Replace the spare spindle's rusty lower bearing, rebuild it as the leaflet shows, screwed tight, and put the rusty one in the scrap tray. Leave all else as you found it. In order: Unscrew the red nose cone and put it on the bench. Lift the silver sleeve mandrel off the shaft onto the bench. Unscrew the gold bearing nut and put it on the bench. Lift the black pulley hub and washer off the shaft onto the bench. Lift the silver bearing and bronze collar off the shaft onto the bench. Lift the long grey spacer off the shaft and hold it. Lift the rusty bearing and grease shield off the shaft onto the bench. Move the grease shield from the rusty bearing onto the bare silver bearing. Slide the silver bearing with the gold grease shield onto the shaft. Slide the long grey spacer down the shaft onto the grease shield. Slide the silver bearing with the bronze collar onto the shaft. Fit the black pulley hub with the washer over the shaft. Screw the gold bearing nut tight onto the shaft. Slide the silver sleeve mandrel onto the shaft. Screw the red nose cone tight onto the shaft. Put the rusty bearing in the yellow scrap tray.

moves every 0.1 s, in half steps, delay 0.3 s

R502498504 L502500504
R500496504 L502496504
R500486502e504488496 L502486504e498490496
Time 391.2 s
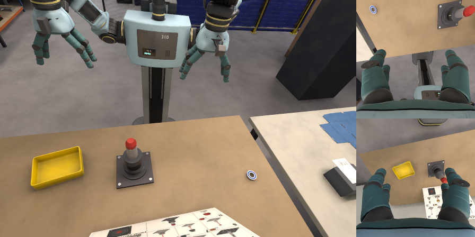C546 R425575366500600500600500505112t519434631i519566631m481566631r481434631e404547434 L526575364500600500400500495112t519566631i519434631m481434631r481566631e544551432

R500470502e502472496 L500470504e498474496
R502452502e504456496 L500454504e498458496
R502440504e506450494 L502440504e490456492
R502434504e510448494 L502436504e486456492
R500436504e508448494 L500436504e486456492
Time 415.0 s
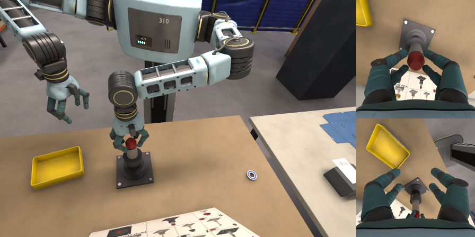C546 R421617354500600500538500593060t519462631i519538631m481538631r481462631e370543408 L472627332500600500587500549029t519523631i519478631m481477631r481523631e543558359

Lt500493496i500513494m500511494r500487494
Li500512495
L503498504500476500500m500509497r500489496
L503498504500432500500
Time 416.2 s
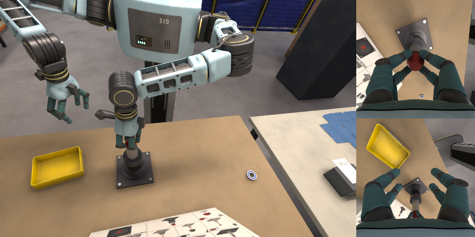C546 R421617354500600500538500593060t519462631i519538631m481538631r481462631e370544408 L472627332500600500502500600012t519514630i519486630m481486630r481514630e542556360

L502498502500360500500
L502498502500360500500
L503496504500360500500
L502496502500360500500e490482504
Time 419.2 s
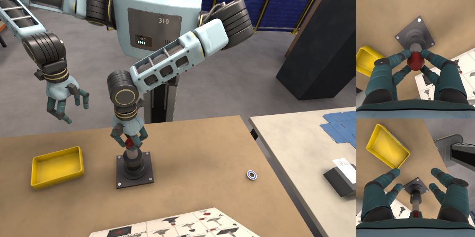C546 R421617354500600500538500593060t519462631i519538631m481538631r481462631e370543408 L472626332500600500592500461018t519517630i519483631m481483630r481518631e535540364

L502500502500638500500
L502498502500638500500
L502498502498638500500
L502498502498638500500
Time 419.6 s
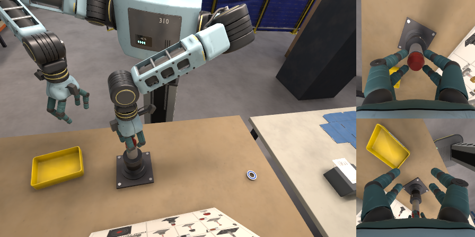C546 R421617354500600500538500593060t519462631i519538631m481538631r481462631e370543408 L472626333500600500551500414030t519523631i519477631m481477631r481523631e536542363

L503500504500638500500
L502500502500638500500
L502500502500638500500
L502498502500638502500e508514497
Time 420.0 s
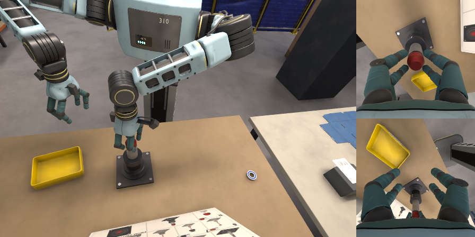C546 R421617354500600500538500593060t519462631i519538631m481538631r481462631e370543408 L472626332500600500472500404030t519523631i519477631m481477631r481523631e539546362

L503500504500638502500
L503498504500638500500
L502500502498638500500
L502500502500638500500
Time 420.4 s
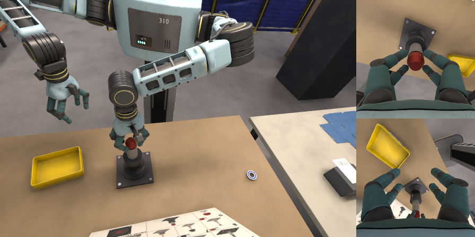C546 R421617354500600500538500593060t519462631i519538631m481538631r481462631e370543408 L472626332500600500410500456030t519523631i519477631m481477631r481523631e540549361

L502500502500638502500
L502498502500638500500
L502498502500638502500e506510499
L502498502500638500500
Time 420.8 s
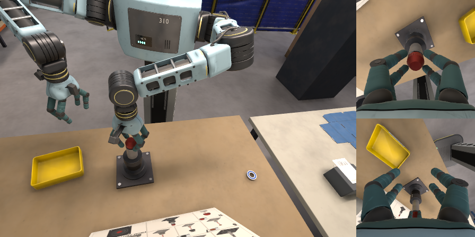C546 R421617354500600500538500593060t519462631i519538631m481538631r481462631e370543408 L472626332500600500407500536030t519523631i519477631m481477631r481523631e541552360

L503500504500638500500
L503500504500638500500
L502498502500638502500
L502498502500638500500
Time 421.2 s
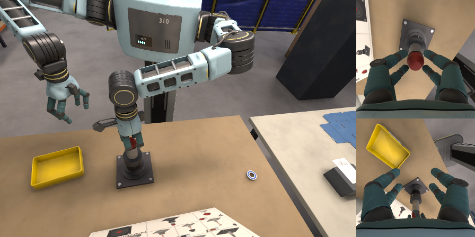C546 R421617354500600500538500593060t519462631i519538631m481538631r481462631e370543408 L472626332500600500463500593030t519523631i519477631m481477631r481523631e542554360

L502500502500638500500
L502500502500638500500e500506500
L502500502500614500500
L502498502500570500500
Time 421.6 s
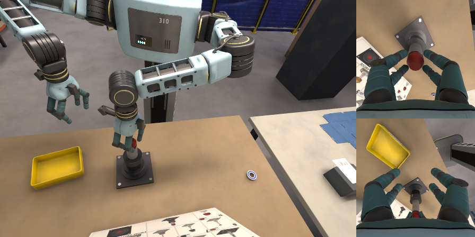C546 R421617354500600500538500593060t519462631i519538631m481538631r481462631e370543408 L472626333500600500543500590030t519523631i519477631m481477631r481523631e543556359

hold
hold
L503500504
hold
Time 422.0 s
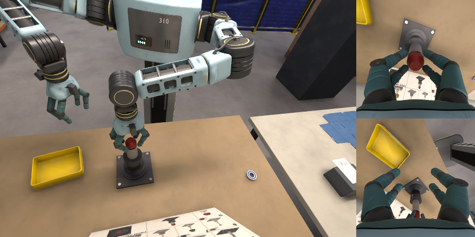C546 R421617354500600500538500593060t519462631i519538631m481538631r481462631e370543408 L472626332500600500587500549030t519523631i519477631m481477631r481523631e543557359

Lt500488500i500511500m500513500r500489500
hold
Lt500494500i500511500m500508500r500489500
Li500502500m500501499r500501500
Lt500494497i500505497m500510496r500494497
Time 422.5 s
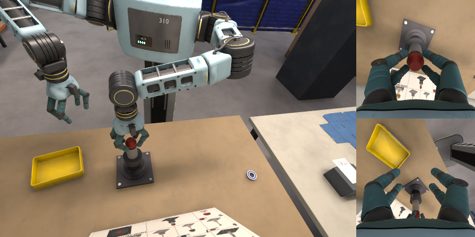C546 R421617354500600500538500593060t519462631i519538631m481538631r481462631e370543408 L472626333500600500587500549020t519517631i519481631m481482632r481518631e543557359

Lt500489495i500512494m500517493r500487494
Lt500486494i500517492m500521491r500481492
Lr500483493
L502496502500476500500t499489496
L502496502500432502500t499490496
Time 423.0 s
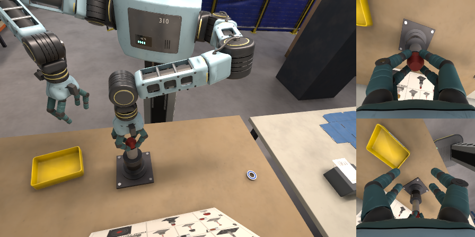C546 R421617354500600500538500593060t519462631i519538631m481538631r481462631e370543408 L472626332500600500587500549011t519513631i519486630m481485631r481515631e543557359

L502496502500390502500
L502496502500368500500
L502496502500362500500
L503496504500360500500e496484503
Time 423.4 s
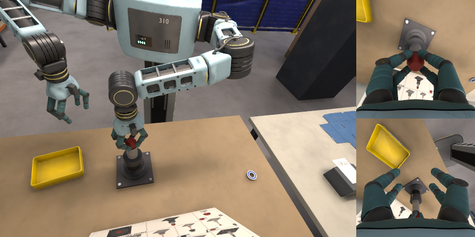C546 R421617354500600500538500593060t519462631i519538631m481538631r481462631e370543408 L472627332500600500580500560008t519511630i519487630m481486631r481514630e543557359

L505496503498360500500
L505496503500360500500
L505496503500360500500
L505496503500360502500
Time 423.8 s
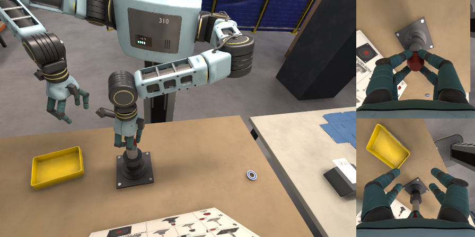C546 R421617354500600500538500593060t519462631i519538631m481538631r481462631e370543408 L472626332500600500513500599008t519511630i519487630m481486631r481514630e542556359

L505496503500360500500
L503496504500360500500
L503496504500360500500e490484504
L503496504498360500500
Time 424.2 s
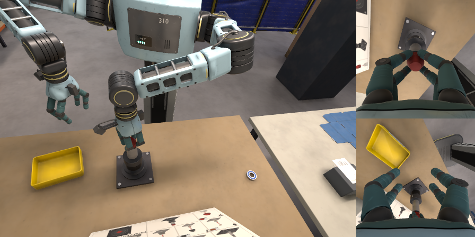C546 R421617354500600500538500592060t519462631i519538631m481538631r481462631e370543408 L472626332500600500435500576008t519511630i519487630m481486631r481514630e542554360

L503496504500360500500
L503496504500360500500
L503496504500360500500
L503496504500360500500
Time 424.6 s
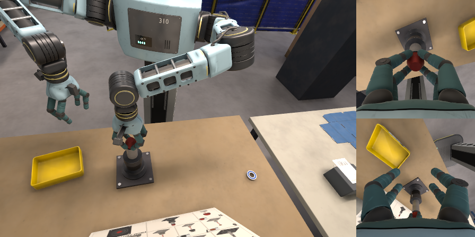C546 R421617354500600500538500593060t519462631i519538631m481538631r481462631e370543408 L472626332500600500400500503008t519511630i519487630m481486631r481514630e541551360

L503496504500360500500e489478506
L503496504500360500500
L503496504500360500500
L503496504500360500500
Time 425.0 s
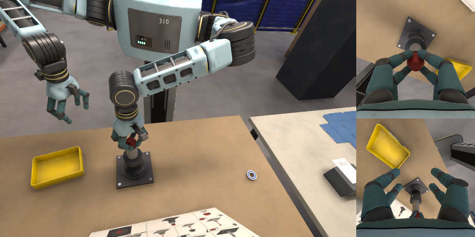C546 R421617354500600500538500593060t519462631i519538631m481538631r481462631e370544408 L472626332500600500431500428008t519511630i519487630m481486631r481514631e540549361

L503496504500360500500
L503496504500360500500
L502496502502360500500
L502496502502360500500e479480510
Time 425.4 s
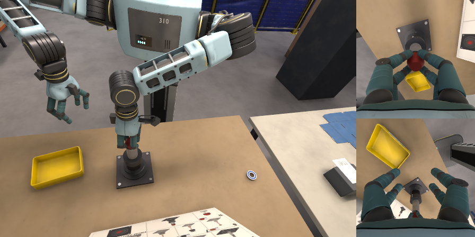C546 R421617354500600500538500593060t519462631i519538631m481538631r481462631e370543408 L472626332499600500507500400008t519511630i519487630m481486631r481514631e539544362

L502496502500386500500
L502498502500430500500
hold
hold
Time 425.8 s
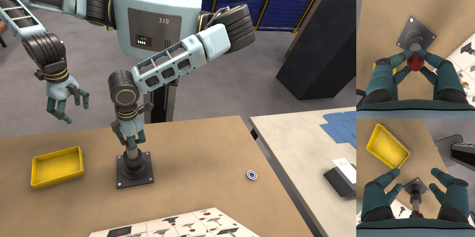C546 R421617354500600500538500593060t519462631i519538631m481538631r481462631e370543408 L472626332500600500579500438008t519511630i519487630m481486631r481514631e536541364

hold
hold
hold
L502496502
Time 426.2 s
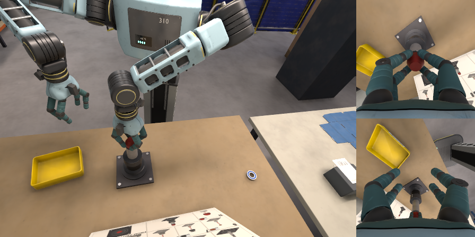C546 R421617354500600500538500593060t519462631i519538631m481538631r481462631e370543408 L472626332500600500594500465008t519511630i519487630m481486631r481514631e535539364

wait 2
L502494502500502500500t499492497i500513495m500517493r500486494
L502494502500506500500t499500499i500504498m500507496r500495497
L502496502500508500500t499509500i500494500m500495499r500505500
L502496502500516500500t499511501i500490501m500491500r500508501
L502496502500548500500t499511501i500490501m500491500r500509501
L503498504500588500500
L503500504500616500500t500502500i500497500m500498500r500503500
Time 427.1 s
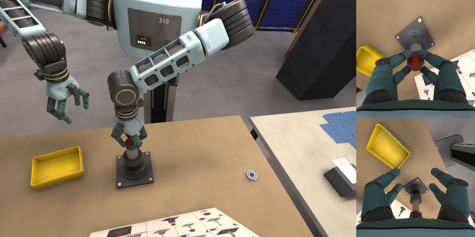C546 R421617354500600500538500593060t519462631i519538631m481538631r481462631e370543408 L472626333500600500593500462012t519514630i519486630m481485631r481516630e535539364

L502500502498628500500
L502500502498630500500t500499500i500501500r500499500
L502500502500632500500i500501500
L503498504500632500500
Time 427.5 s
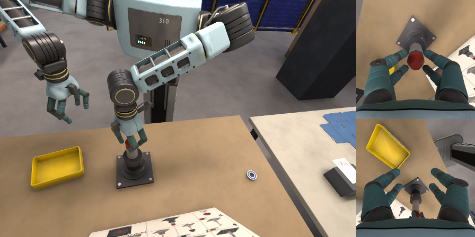C546 R421617354500600500538500593060t519462631i519538631m481538631r481462631e370543408 L472626332500600500569500428031t518524631i519476631m481476631r481524631e536542363

L503498504500630500500e507518495
L504498501500630500500
L502500502500630500500
L502500502500630500500
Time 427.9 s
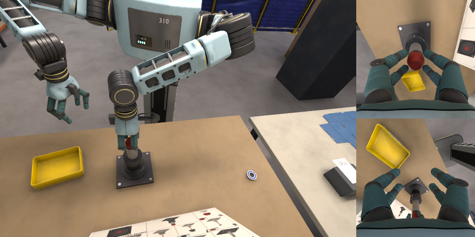C546 R421617354500600500538500593060t519462631i519538631m481538631r481462631e370543408 L472626332500600500498500400030t518523631i519477631m481477631r481523631e539546362

L502500502498630502500
L503500504500632502500
L503498504498632500500e506512497
L503498504500632500500
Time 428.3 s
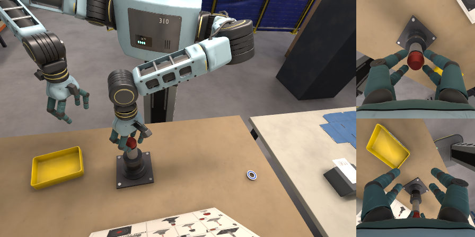C546 R421617354500600500538500593060t519462631i519538631m481538631r481462631e370544408 L472626332500600500429500430030t518523631i519477631m481477631r481523631e540549361

L502498502498630500500
L502500502500630500500
L502500502500630500500
L502500502500630500500
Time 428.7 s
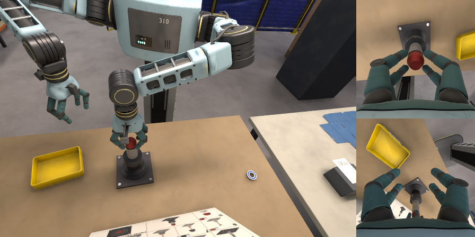C546 R421617354500600500538500593060t519462631i519538631m481538631r481462631e370543408 L472626333500600500400500501030t518523631i519477631m481477631r481523631e541551360

L502498502500630500500e504510499
L502498502500630500500
L502498502500632500500
L502498502500632500500
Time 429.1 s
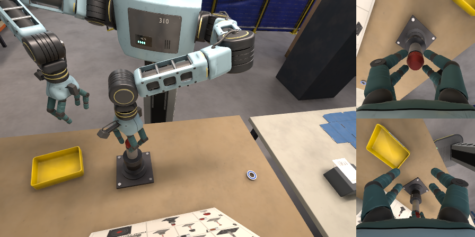C546 R421617354500600500538500593060t519462631i519538631m481538631r481462631e370543408 L472626332500600500430500571030t518523631i519477631m481477631r481523631e542554360

L502500502500624500500
L503500504500588500500
hold
hold
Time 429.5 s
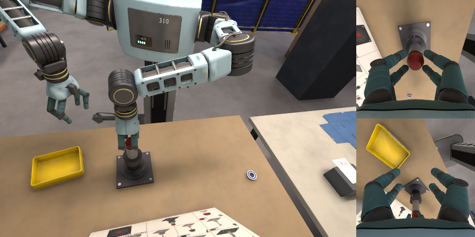C546 R421617354500600500538500593060t519462631i519538631m481538631r481462631e370543408 L472626332500600500500500600030t518523631i519477631m481477631r481523631e542555360

hold
hold
Lt500494500i500506500m500506500r500494500
Lt500488500i500512500m500512500r500488500
